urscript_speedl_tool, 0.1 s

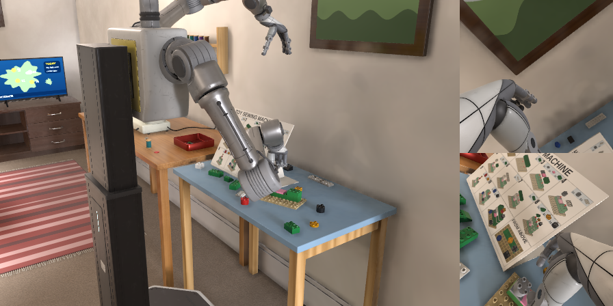R 174 590 1548, 0 100 0, 38 0 92, 29, tips 15 20 123, 19 82 123, 7 47 77, -11 45 68. L 191 133 1747, 0 100 0, -83 0 -56, 104, tips 9 10 133, 25 -112 135, 6 -113 135, -11 -113 131. Base. Camera 687, 0 31 95, 100 1 0

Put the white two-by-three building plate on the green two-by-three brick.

speedl(in_tool([0.070, -0.012, -0.073, -0.03, 0.03, -0.69]), a=5) # right
rq_move(185) # right
set_thumb([0.000, 0.000, 0.000]) # right
set_index([0.000, 0.000, 0.000]) # right
set_middle([0.000, 0.000, 0.000]) # right
set_ring([0.000, -0.010, 0.010]) # right
speedl(in_tool([0.000, 0.000, 0.000, 0.00, 0.00, 0.00]), a=5) # left
rq_move(0) # left
set_thumb([0.000, 0.000, 0.000]) # left
set_index([0.000, 0.000, 0.000]) # left
set_middle([0.000, 0.000, 0.000]) # left
set_ring([0.000, 0.000, 0.000]) # left
set_base([0.000, 0.000, 0.00])
